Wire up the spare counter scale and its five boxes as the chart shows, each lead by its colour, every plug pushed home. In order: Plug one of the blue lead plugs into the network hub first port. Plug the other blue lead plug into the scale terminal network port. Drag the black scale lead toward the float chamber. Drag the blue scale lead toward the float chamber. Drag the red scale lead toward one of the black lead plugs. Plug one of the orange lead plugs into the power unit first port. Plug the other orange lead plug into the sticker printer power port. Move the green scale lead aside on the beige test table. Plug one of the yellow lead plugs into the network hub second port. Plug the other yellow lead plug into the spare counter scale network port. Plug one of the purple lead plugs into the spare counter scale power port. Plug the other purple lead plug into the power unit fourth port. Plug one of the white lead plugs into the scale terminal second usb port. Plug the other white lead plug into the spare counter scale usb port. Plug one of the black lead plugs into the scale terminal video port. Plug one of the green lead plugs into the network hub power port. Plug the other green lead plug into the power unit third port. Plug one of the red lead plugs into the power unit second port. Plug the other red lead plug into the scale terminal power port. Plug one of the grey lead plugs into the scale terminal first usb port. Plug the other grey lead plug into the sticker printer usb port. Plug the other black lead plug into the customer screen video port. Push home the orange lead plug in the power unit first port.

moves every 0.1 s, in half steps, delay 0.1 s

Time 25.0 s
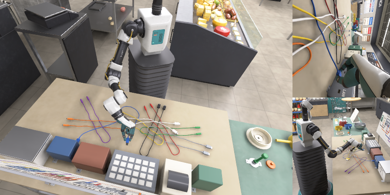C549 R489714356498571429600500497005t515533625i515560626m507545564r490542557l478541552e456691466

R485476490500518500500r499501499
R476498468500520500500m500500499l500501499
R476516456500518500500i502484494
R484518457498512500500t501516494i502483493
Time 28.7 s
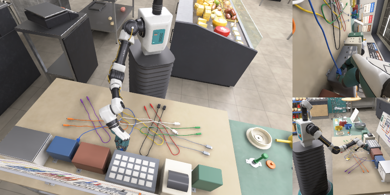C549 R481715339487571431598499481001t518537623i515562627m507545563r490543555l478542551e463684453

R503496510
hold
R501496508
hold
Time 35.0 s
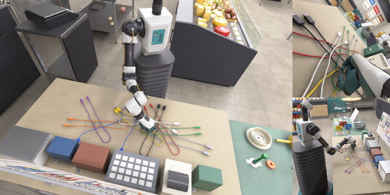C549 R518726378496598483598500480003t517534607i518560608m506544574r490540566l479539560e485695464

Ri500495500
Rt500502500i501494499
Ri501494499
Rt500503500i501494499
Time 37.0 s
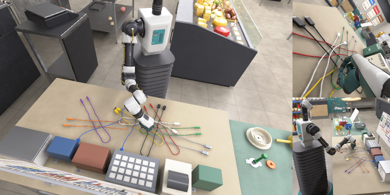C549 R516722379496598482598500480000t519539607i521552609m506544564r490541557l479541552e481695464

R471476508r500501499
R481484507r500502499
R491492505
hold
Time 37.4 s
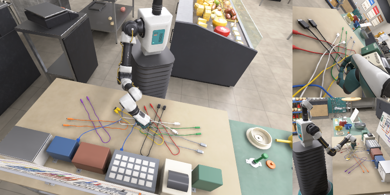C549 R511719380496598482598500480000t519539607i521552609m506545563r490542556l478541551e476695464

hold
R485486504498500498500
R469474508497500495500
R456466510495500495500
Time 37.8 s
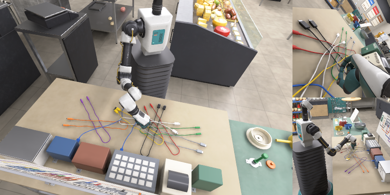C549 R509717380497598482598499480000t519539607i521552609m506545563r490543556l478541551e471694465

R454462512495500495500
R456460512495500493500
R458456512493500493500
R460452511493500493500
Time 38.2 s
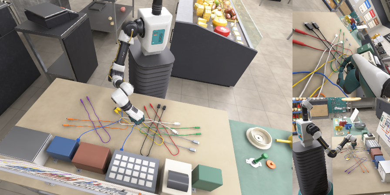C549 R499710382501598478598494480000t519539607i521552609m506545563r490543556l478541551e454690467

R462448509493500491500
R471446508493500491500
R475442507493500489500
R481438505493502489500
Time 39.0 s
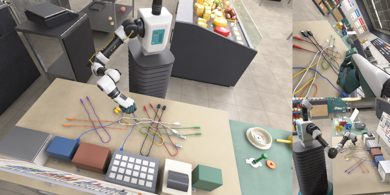C549 R490689384513594468596480480000t519539607i521552609m506545563r490543556l478541551e427671470

R500436502493502489500
R502434500491500489500
R502436500493500489500
R504436503493502489500
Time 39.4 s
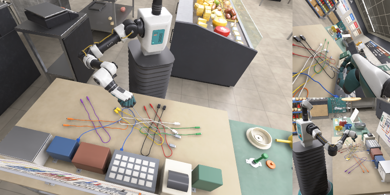C549 R489674383521590463594471481000t519539607i521552609m506545563r490543556l478541551e415652471

R506436501493502489500
R506436501493502489500
R508436499493502489500
R508438499493502491500
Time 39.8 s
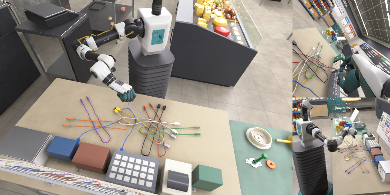C549 R490662383527587458591463481000t519539607i521552609m506545563r490543556l478541551e410635472

R508444499495500491500
R506464501497500495500
hold
R504496501
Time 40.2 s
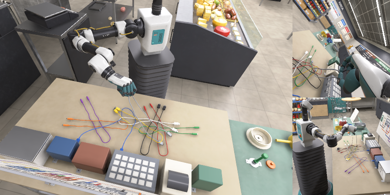C549 R491653383531584456589458482000t518539607i521552609m506545563r490543556l478541551e409627472

hold
hold
hold
hold
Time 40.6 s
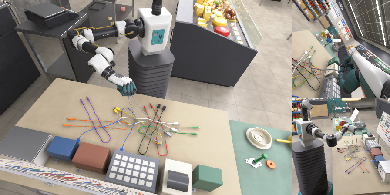C549 R491653383531584456589458482000t518539607i521552609m506545563r490543556l478541551e409627472

hold
R506496501
hold
hold
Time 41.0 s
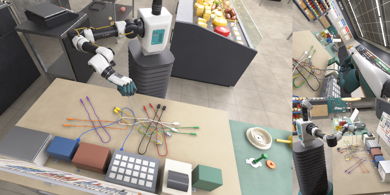C549 R491653383531584456589458482000t518539607i521552609m506545563r490543556l478541551e409628472

R502498500
hold
R502486500500500498500
R504468501499500494500
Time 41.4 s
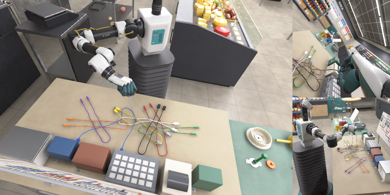C549 R491653383531584456589458482000t518539607i521552609m506545563r490543556l478541551e409629472

R504452499499498492500
R504444501501498492500
R504442499501498490500
R504440499501500490500
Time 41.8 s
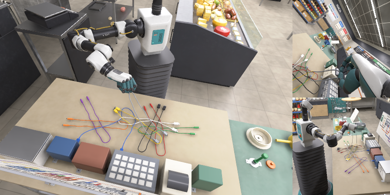C549 R491645383535582456587453483000t518539607i521552609m506545563r490543556l478541551e409628472

R506440499499500490500
R506440499499498492500
R506440499501498494500
R507440497501498494500
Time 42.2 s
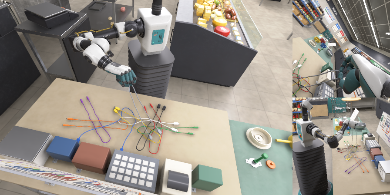C549 R492632383542580456583447483000t518539607i521552609m506545563r490543556l478541551e413636467

R508440497501500494500
R510440499501500494500
R510440499501498496500
R510440499
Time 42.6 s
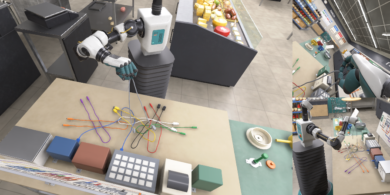C549 R493621382545579457581444483000t518539607i521552609m506545563r490543556l478541551e418642460

R510440499500498498500
R510440499
R510440499502500498500
R510442499502500498500
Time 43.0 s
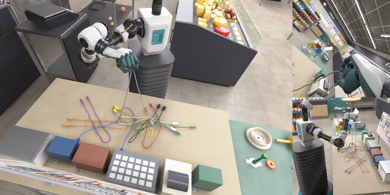C549 R495610381546578458581443484000t518539607i521552609m506545563r490543556l478541551e428645449

R508456501
R504476503
hold
hold
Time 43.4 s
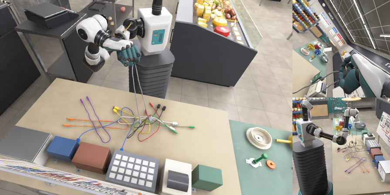C549 R496602381547578459580443483000t518539607i521553609m506545563r490543556l478541551e436644442

hold
hold
R503496505
hold
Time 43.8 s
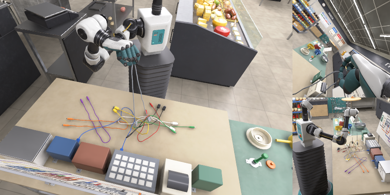C549 R496602381547578459580443483000t518539607i521553609m506545563r490543556l478541551e436644442

hold
R499494504
hold
hold
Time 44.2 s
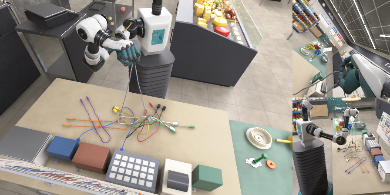C549 R496602381547578459580443483000t518539607i521553609m506545563r490543556l478541551e436644442

hold
hold
hold
hold
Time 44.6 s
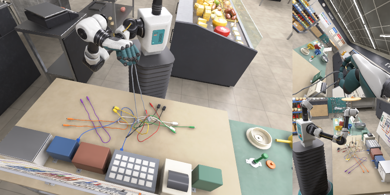C549 R496602381547578459580443483000t518539607i521553609m506545563r490543556l478541551e436644442

hold
hold
hold
hold
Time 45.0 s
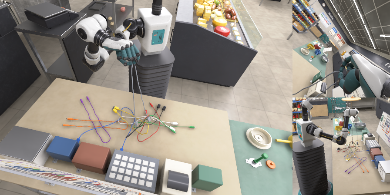C549 R496601381547578459580443483000t518539607i521553609m506545563r490543556l478541551e436644442

hold
hold
hold
hold
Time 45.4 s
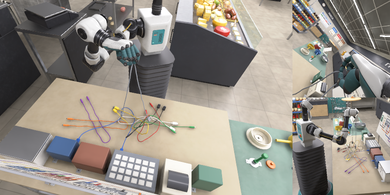C549 R496601381547578459580443483000t518539607i521553609m506545563r490543556l478541551e436644442

hold
hold
hold
hold
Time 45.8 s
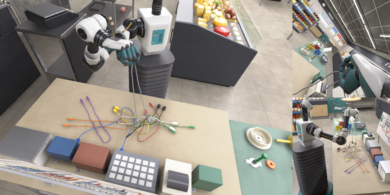C549 R496601381547578459580443483000t518539607i521553609m506545563r490543556l478541551e436644442

hold
hold
hold
hold
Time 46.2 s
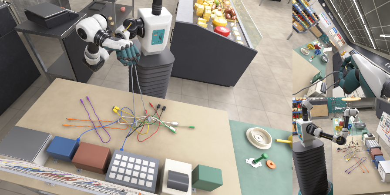C549 R496601381547578459580443483000t518539607i521553609m506545563r490543556l478541551e436644442

hold
hold
hold
hold
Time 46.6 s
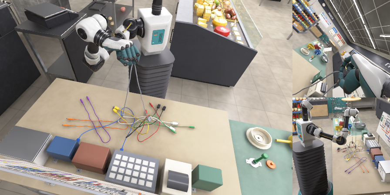C549 R496601381547578459580443483000t518539607i521553609m506545563r490543556l478541551e436644442

hold
hold
hold
hold
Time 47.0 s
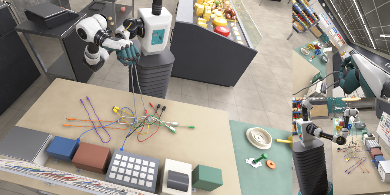C549 R496601381547578459580443483000t518539607i521553609m506545563r490543556l478541551e436644442

hold
hold
hold
hold
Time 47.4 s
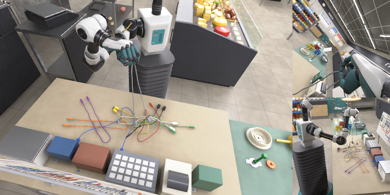C549 R496601381547578459580443483000t518539607i521553609m506545563r490543556l478541551e436644442

hold
hold
hold
hold
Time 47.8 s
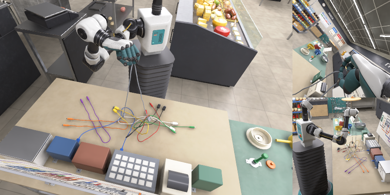C549 R496601381547578459580443483000t518539607i521553609m506545563r490543556l478541551e436644442

hold
hold
hold
hold
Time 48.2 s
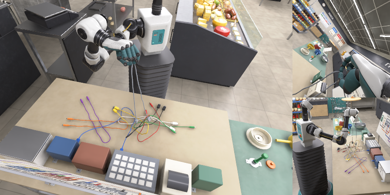C549 R496601381547578459580443483000t518539607i521553609m506545563r490543556l478541551e436644442

hold
hold
hold
hold
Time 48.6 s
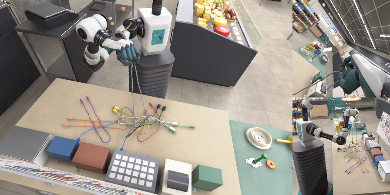C549 R496601381547578459580443483000t518539607i521553609m506545563r490543556l478541551e436644442

hold
hold
hold
R501516510
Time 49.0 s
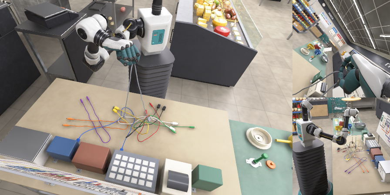C549 R496601381547578459580443483000t518539607i521553609m506545563r490543556l478541551e436644442

R497540518
R490562525500500502500
R490568529
R494560525500500502500
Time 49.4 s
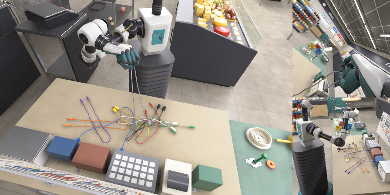C549 R494611384546578459581443483000t518539607i521552609m506545563r490543556l478541551e420641457

R497542520
R500534514502498502500
R498532514
R498532514
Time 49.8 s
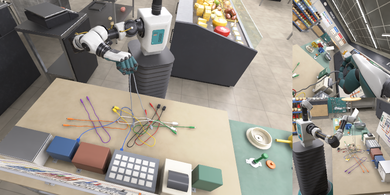C549 R493620388546579459581444484000t518539607i521552609m506545563r490543556l478541551e411631468

R496524512502498502500e498342554
R501512506500500500500e520368527
R504502501500502500500e523414511
R505500497e514460504
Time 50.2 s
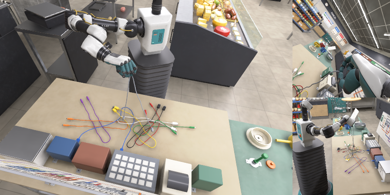C549 R492627390545579460582445483000t518539607i521552609m506545563r490543556l478541551e411596479

R504496499500500500500e504492499
hold
hold
hold
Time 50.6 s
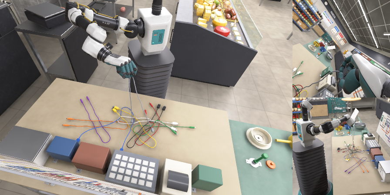C549 R492627390545579459582445483000t518539607i521552609m506545563r490543556l478541551e412594479

hold
hold
hold
hold
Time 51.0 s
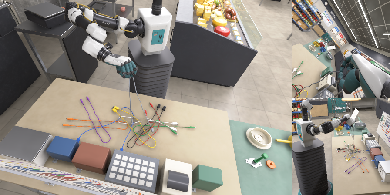C549 R492627390545580459582445483000t518539607i521552609m506545563r490543556l478541551e412594480

hold
hold
hold
hold
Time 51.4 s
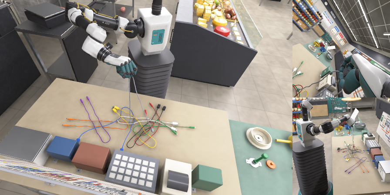C549 R492627390545580459582445483000t518539607i521552609m506545563r490543556l478541551e412594480

hold
hold
R498498500496494497500e485544492
R496500499494488497500e480584485
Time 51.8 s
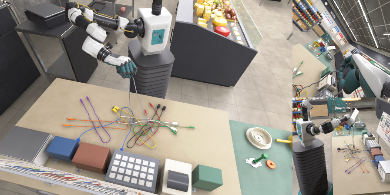C549 R492627390545579459582445483000t518539607i521552609m506545563r490543556l478541551e411597479

R495504495492486497500
R497506493494488497500
R503508490494490497500
R508508489494492499500
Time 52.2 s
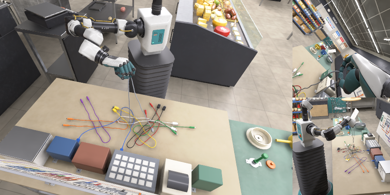C549 R491628389551577460581442493000t518539607i521552609m506545563r490543556l478541551e408612476

R512508486494494499500
R514508484496496499500
R519508480496496501500
R521508479496498501500
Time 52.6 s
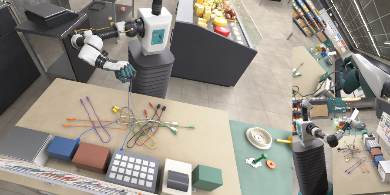C549 R493630386553575460581441499000t518539607i521552609m506545563r490543556l478541551e410631469

R528506476496498501500
R530504476
R536502477498502500500
R538500477498504500500
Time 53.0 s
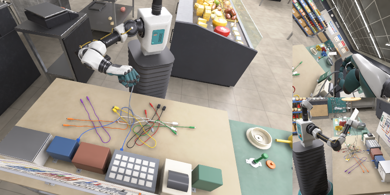C549 R497632381553574459582442501000t518539607i521552609m506545563r490543556l478541551e420648459

R544496478498504502500
R546492476500506502500
R549488479502506500500
R553484481504506501500
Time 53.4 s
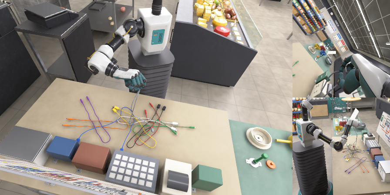C549 R505632375552574457582443499000t518539607i521552609m506545563r490543556l478541551e435659450

R559480486504508501500
R560478488504508501500
R564474491504508499500
R565470495506510499500
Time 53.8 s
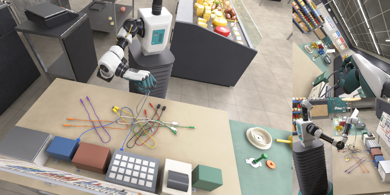C549 R518629371550576457582443493000t518539607i521552609m506545563r490543556l478541551e459666439

R566466501508510499500
R564464505508510501500
R542476504
R518488504502502500500
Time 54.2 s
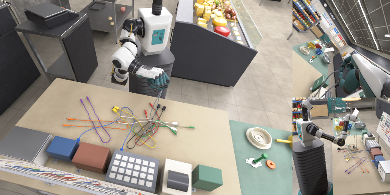C549 R531623370547578459580443484000t518539607i521552609m506545563r490543556l478541551e479664434

hold
hold
hold
hold
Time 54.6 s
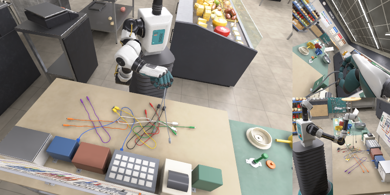C549 R531623370547578459580443483000t518539607i521552609m506545563r490543556l478541551e479664434

hold
hold
hold
R502498502
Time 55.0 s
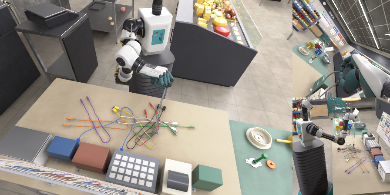C549 R532623370547578459580443484000t518539607i521552609m506545563r490543556l478541551e479664434

hold
hold
hold
hold
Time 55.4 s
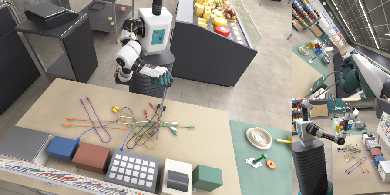C549 R532623370547578459580443484000t518539607i521552609m506545563r490543556l478541551e479665434

hold
R503478505
R503460505
R497444504
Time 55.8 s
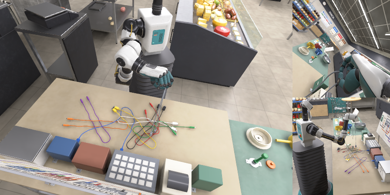C549 R532622370547578459580443484000t518539607i521552609m506545563r490543556l478541551e479664434

R486442502
R468448499498504500500
R454460498498506498500
R444472496500506498500
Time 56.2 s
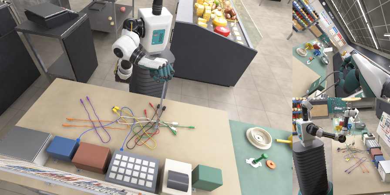C549 R528611370547578458580443483000t518539607i521552609m506545563r490543556l478541551e476655430

R442482494500508498500
R440490494498508498500
R440492494498508498500
R440492496498506498500
